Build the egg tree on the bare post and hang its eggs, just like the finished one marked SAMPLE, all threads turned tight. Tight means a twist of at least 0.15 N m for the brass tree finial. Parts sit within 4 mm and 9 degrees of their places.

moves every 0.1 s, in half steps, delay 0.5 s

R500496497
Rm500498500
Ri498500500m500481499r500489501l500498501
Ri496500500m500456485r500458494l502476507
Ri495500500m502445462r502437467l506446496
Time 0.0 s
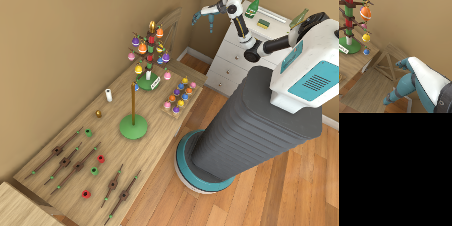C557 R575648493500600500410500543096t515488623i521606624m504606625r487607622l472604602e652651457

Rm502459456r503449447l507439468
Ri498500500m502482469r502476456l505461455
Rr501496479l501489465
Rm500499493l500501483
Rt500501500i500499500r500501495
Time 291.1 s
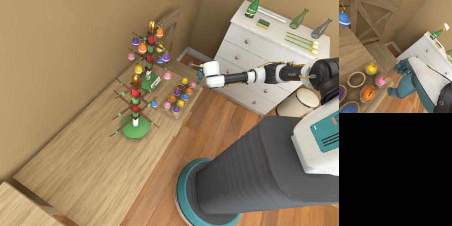C557 R580697437500600502517498599052t515513625i521581626m503581626r488581622l473583609e656638403

hold
hold
hold
hold
hold
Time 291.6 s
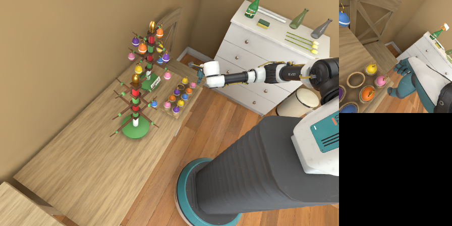C557 R580698437500600502517498599052t515513625i521581626m503581626r488581622l473583609e656638403

hold
R496506498
R493518498
R489534499
R487546501
R486552499
R489548499501500499500
R490536498
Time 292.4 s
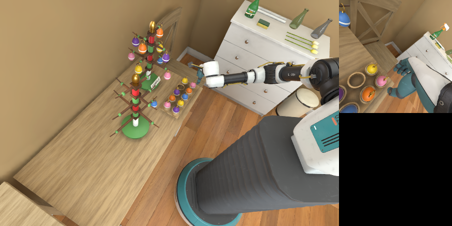C557 R579698437500600502517498599052t515513625i521581626m503581626r488581622l473583609e655639402

R493522498
R496510498500498500500
hold
R501498499
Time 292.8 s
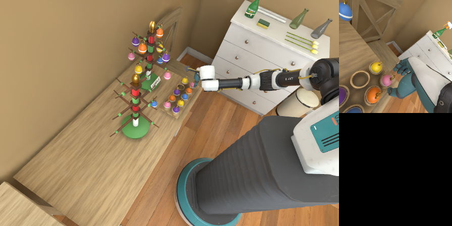C557 R577708437500600501517499599052t515513625i521581626m503581626r488581622l473583609e650647392

Rt501500500
hold
Rt500505500i500495500m501494500r500495500l500495500
hold
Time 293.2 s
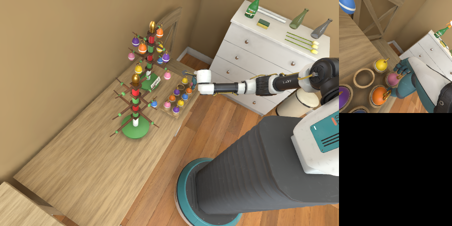C557 R575713438501600502516498599052t514513625i521581626m503581626r488581622l473583609e648649390

Ri500494500m500494500r500495499l500495500
Rt500504500i500493500m500494500r500494499l500495500
Rt500504500i500493500m500494500r500495500l500495500
Rt500505500i500493500m500494500r500495500l500495500
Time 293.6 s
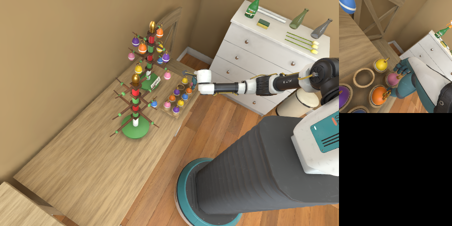C557 R576713438501600502516498599052t515513625i521581626m503581626r488581622l473582609e648649390

Rt500505500i500493500m500499500r500495500l500495500
Rt500501499i500497499m500498499r500492500l500492500
Rt500505499i500496499m500497499
Rt501509498i500495498m500497499
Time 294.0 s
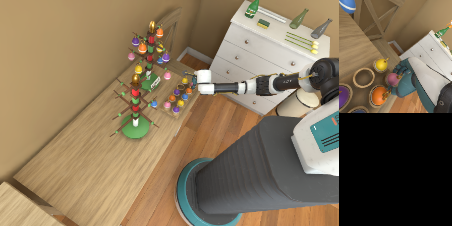C557 R576713438501600502516498599039t515519625i521572626m504572626r488574621l473575609e648649390

Rt500505499i500496499
Rt501505499i499495499r500499500l500499500
Rt501506499i499494499m500498499
Rt501508499
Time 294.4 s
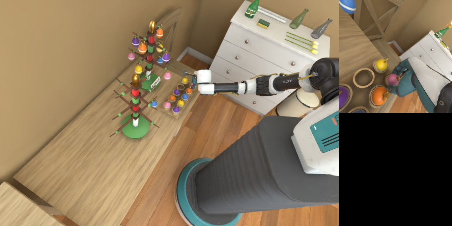C557 R576713438501600502516498599034t515521624i521569626m504570625r488565622l472566609e648649390

R499492499i500493499
R499482499
R499462499
R499436496500498500500
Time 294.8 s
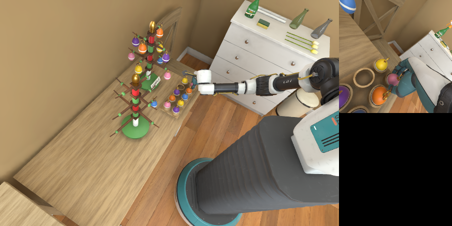C557 R576713438501600502516498599032t515522624i521569626m504569625r488563622l472565609e648649390

R494422490500492500500
R484426482500484500500t501509499i499493498m500499500
R475440472500476500500t501508499
R467456463500468500500
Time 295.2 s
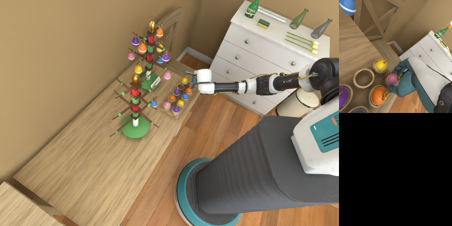C557 R575710438501600502516498599031t515522624i522568626m504568625r488563622l472564609e649648392

R463468458500464500500
R460474455500460500500
R459472456499458501500
R461472459500460503500
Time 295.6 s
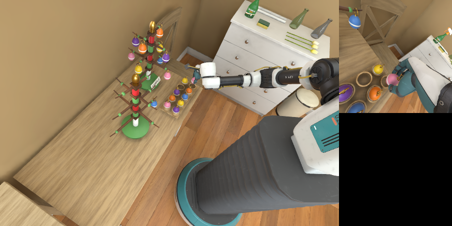C557 R573697435500600502509498600031t515522624i521568626m504568625r488563622l472564609e652643398

R461470459500460503500
R461470459500460500500
R460470461500458500500
R460468461499460501500
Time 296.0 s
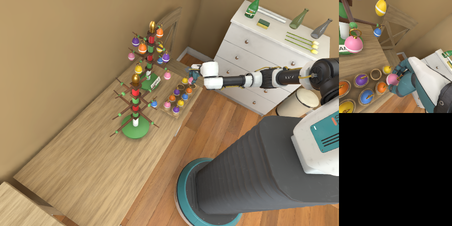C557 R566691427500600502483498598031t515522625i521568626m504568625r488563622l472564609e652643398

R461468462499460501500
R461466465500460500500
R461464468500458500500
R462462469499460501500
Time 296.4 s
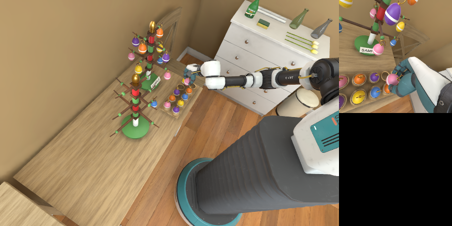C557 R558685420498600501456498590031t515522625i521568626m504568625r488563622l472564609e651644397

R465464472497460500500
R466462477500462500500
R470464481500466500500
R478472487500476500500
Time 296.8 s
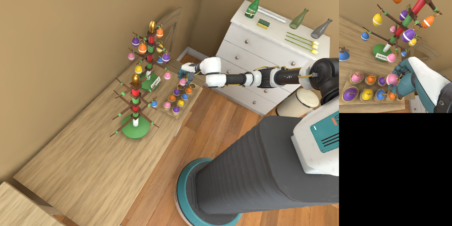C557 R550679413498600501432498573031t515522625i521568626m504568625r488563622l472564609e649643398

R486482491500484500500
hold
hold
hold
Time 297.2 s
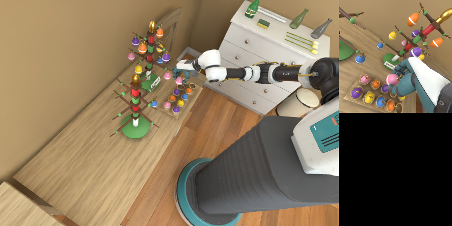C557 R542672408498600500413499550031t515522625i521568626m504568625r488563622l472564609e644639403

R497494497500498500500
R493488498499494499500
R486478496499484499500
R480470496500476500500
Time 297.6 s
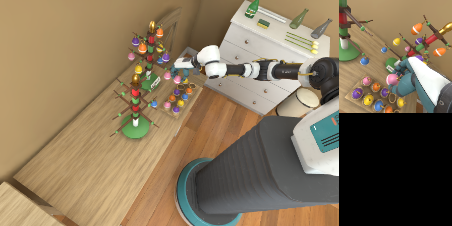C557 R540670407498600499410499543031t515522625i521568626m504568625r488563622l472564609e643637404

R478460496501468499500
R476456497501464499500
R477452499500460500500
R480454499500460500500
R482454500500460500500
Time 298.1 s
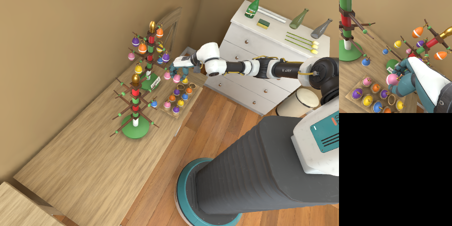C557 R538666407499600499406499534031t515522625i521568626m504568625r488563622l472564609e641634407

R483456502500460500500
R484456503500460500500
R486456502500458500500t501510498
R486458502501458501500t501511498i500492498
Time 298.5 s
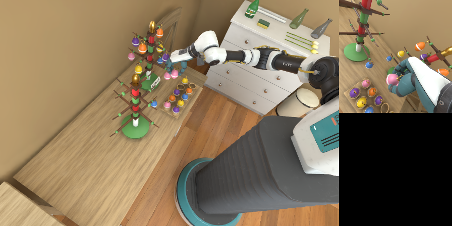C557 R534659407500600499401500511031t515522625i521568626m504568625r488563622l472564609e638627413

R487458503500460503500t501512498m500498500
R488458505499460501500
R490458506500460500500t501510498i499492498
R490460504500460500500t500505499i499495499
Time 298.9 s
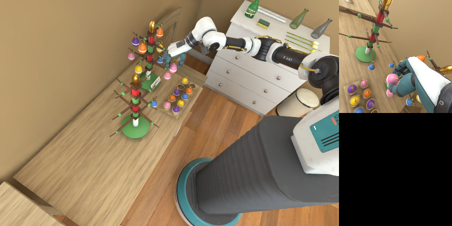C557 R531651408500600500401500483031t515522625i521568626m504568625r488563622l472564609e634618417

R490460504500460500500t500503499i500497500m500496499r500496500l500497500
R491460505500458500500t499499501i500500501m500496500r500495500l500495500
R493460507501460501500i500499501r500495500l500495500
R493462507501462501500t499500502i500498501m500497501r500495500l500495500
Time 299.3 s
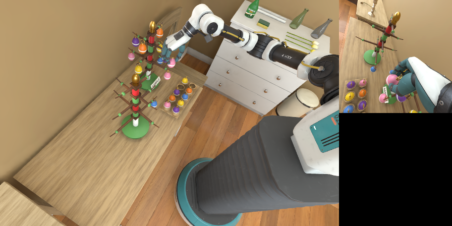C557 R528642409500600499410499456021t516529624i521563625m504567625r488563622l472564609e627615417

R495466507500468500500t500502501i500496501m500496501r500495500l500495500
R499478501500480500500t500504500i500495500m500495500r500495500l500495500
R501490499500492500500t500506500i500494500m500494500r500496500l501496500
R503496497i500493500m500494500
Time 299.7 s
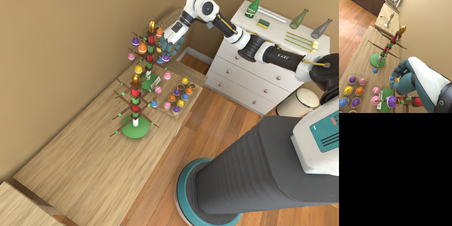C557 R526635411500600499427499432015t516532623i521560625m504563625r488559622l472561609e616616413

Rt500505500m500495500
R503496497t500505500m500495500
Rt500505500
Rt500502499i500498499m500499499
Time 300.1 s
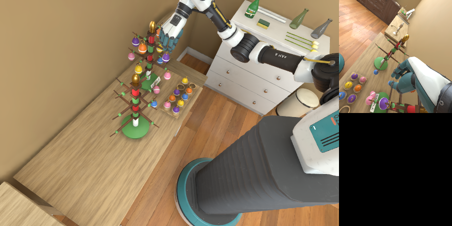C557 R525630412499600499441499419007t515535624i521555626m504557625r488553622l472554609e605614409

Rt500506498i500496498m500498499
Rt501509497i500495498m500497499
Rt500505499i500497499m500499500
hold
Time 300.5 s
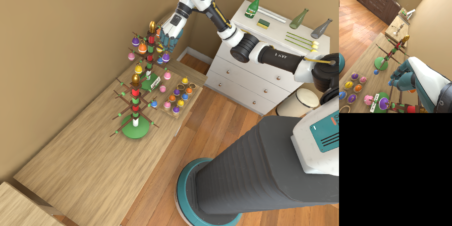C557 R525630412499600499441499419000t515539625i521551626m504552626r488551622l473553609e605614408

hold
hold
hold
hold
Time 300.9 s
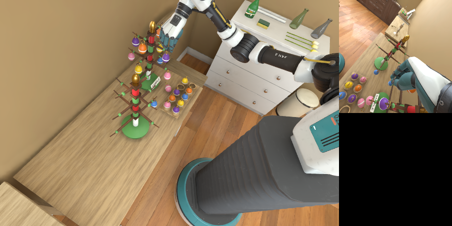C557 R525630412499600499441499419000t515542624i521551626m504550625r488551622l473553609e605614408

R504496496
R506494498
hold
R503496497
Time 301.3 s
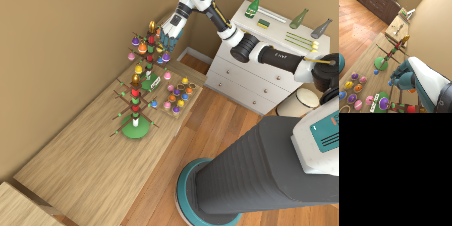C557 R525630412499600499441499419000t515541624i522551626m504550625r488551622l473553609e605614408

hold
hold
hold
hold
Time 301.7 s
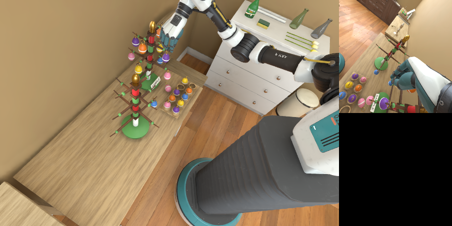C557 R525630412499600499441499419000t515541624i522551626m504550625r488551622l473553609e605614409

hold
hold
Rt500502499i499499500m500499499
Rt500492502i500512503m501494493r500497498l500499500
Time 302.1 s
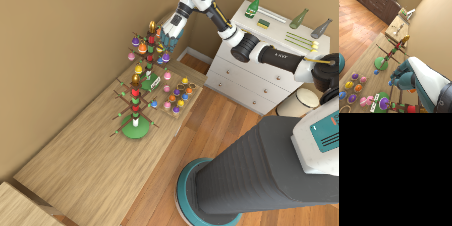C557 R525630412499600499441499419000t515541624i522551626m504550625r488551622l473553609e605614409

Rt501479503i500530503m502488477r502487485l504492494
Rt499463502i496545499m502490460r503483463l509483477
Rt501462499i495540496m501500459r502491454l507485460
R503496497t500469497i495527495r500502466l502495461
Rt501479496i497515496r499505484l499502476
Rt500489497
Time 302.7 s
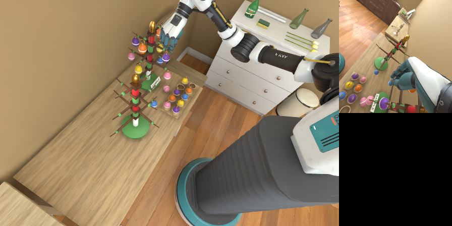C557 R525630412499600499441499419000t515538625i521558628m504546621r488549620l473552609e605614409

Rm500501499r500500498l500500498
Rr500500498l500500498
R506500500t500514501i500490501r500502497l500501497
R514506504499502499500t500517501i500489501
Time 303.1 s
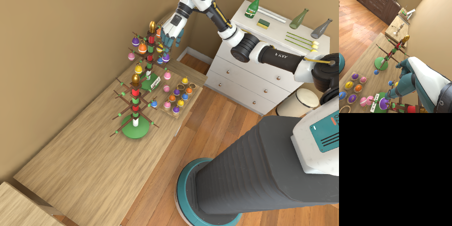C557 R525630412499600499441499419065t515493625i516602625m506543575r490539570l480538564e605614409

R526516511496504496500t500515501i500486501r500501499
R541532522492506494500t500512500i500487500
R556548533488510489500i500487500
R567560539487512488500t500507500i500495500
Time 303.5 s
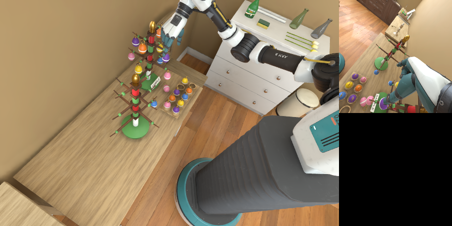C557 R525630412499600499441499419071t515489623i515605624m506544574r490539568l479538561e605614409

R570564542485514486500t500501500i500499500
R570570542484516485500t500505500i500495500m500500499r500500499l500500499
R566572541482516486500t500501500i500497500m501500500r499500500l500500501
R563576541482516486500t500503500i500496500r500500499l501500500
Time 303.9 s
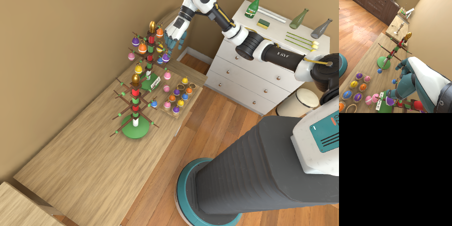C557 R531635415503600495439498421042t515508624i515586625m506544574r490540566l479539559e612613413

R564576539482518486500t500499500i500501500m500500501r500500501l500500501
R569574535482522489500
R576570534485524492500
R582564535486524496500
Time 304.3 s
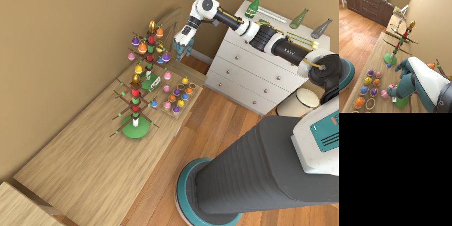C557 R545649423511598483430496428034t515513624i515580625m506544574r490540566l479539559e627607420

R580558530487524498500r500500499
R576552526489524499500
R564542518492520499500
R545526511494514500500
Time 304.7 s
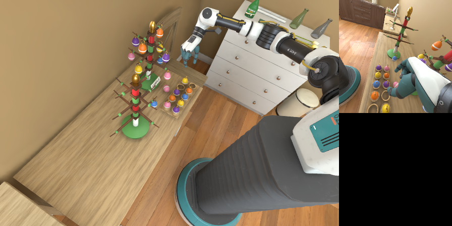C557 R559665431516594468421493439033t515513624i515580625m506544575r490540567l479539560e634605423

R525512504
hold
R503498495500500500500
hold
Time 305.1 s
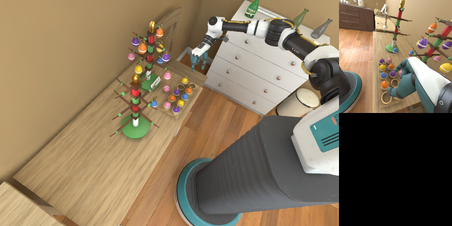C557 R574678437511590458412489454034t515513624i515580625m506544575r490540566l478539560e641600425

hold
hold
hold
R500494494
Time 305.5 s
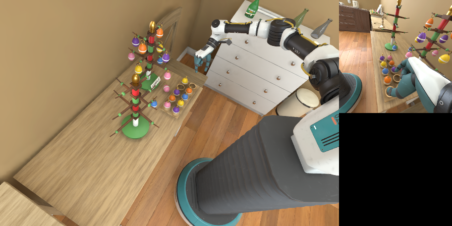C557 R579681438509589456410488458034t515513624i515580625m506544575r490540566l478539560e643599425

hold
R500494494
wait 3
B505497500
B514492500
B525486500
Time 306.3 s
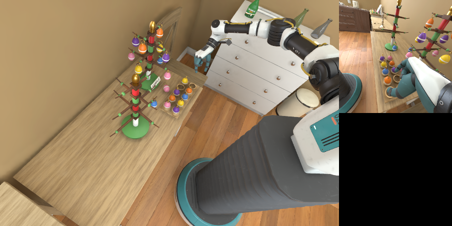C557 R578681438509589456410488458034t515513624i515580625m506544575r490540566l478539560e643599425

B535481500
B541478499
B545476499
B544476500
B541478500
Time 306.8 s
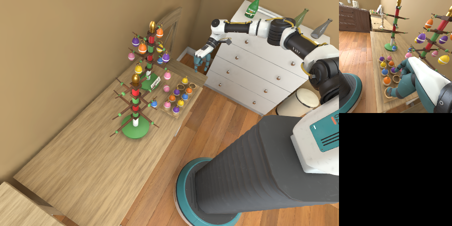C557 R576680440508590456410488458034t515513624i515580625m506544575r490540566l478539560e637600428

B535481500
B526486500
B516491500
hold
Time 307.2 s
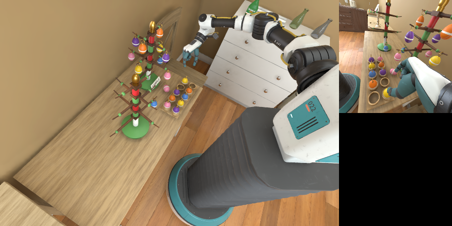C557 R556681450508589456410488459034t515513624i515580625m506544575r490540566l478539560e619599438

hold
hold
hold
hold
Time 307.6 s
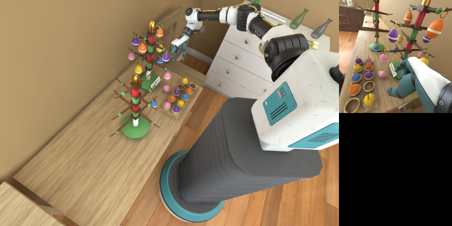C557 R543681457509589456410488459034t515513624i515580625m506544575r490540566l478539560e608598443

hold
R496506490499502499500
R496514480496506498500
R492530467492510497500
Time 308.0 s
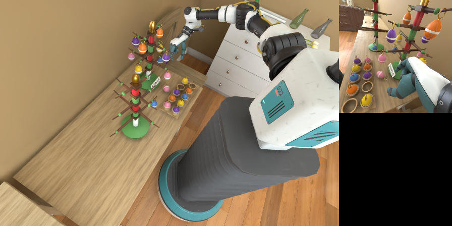C557 R543681457509589456410488459034t515513624i515580625m506544575r490540566l478539560e607598444

R487544455489514497500
R485556447486516496500
R482560447486518499500
R483558451489516499500
